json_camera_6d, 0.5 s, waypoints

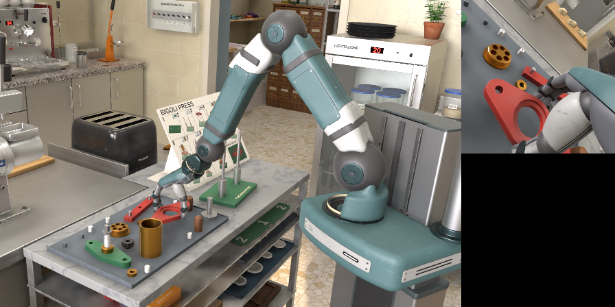R -169 159 1358, -5 94 33, -86 -21 46, 70, tips 15 4 125, 24 89 126, 7 89 125. Base. Camera 670, 6 -94 -33
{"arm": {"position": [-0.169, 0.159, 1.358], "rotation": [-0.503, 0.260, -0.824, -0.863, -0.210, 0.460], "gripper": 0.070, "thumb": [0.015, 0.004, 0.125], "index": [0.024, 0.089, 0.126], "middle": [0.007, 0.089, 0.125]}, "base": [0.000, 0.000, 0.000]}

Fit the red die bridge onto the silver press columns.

{"arm": {"position": [-0.171, 0.071, 1.354], "rotation": [-0.536, 0.250, -0.806, -0.842, -0.219, 0.492], "gripper": 0.055, "thumb": [0.016, 0.021, 0.124], "index": [0.023, 0.081, 0.126], "middle": [0.007, 0.080, 0.125]}, "base": [0.000, 0.000, 0.000]}
